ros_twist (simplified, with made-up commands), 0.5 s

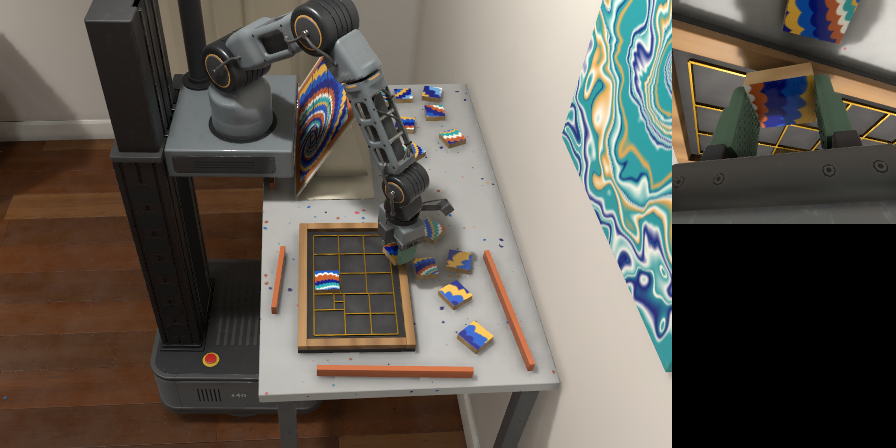R 410 -301 884, 0 1 -100, 49 -87 -1, 47. Base. Camera 262 -1329 2007, 1 70 -71, 100 0 1

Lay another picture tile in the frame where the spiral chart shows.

twist: {linear: {x: -0.046, y: -0.146, z: -0.005}, angular: {x: 0.00, y: -0.02, z: 1.45}}
gripper: {position: 0.041}
cmd_vel: {linear: {x: 0.000, y: 0.000}, angular: {z: 0.000}}
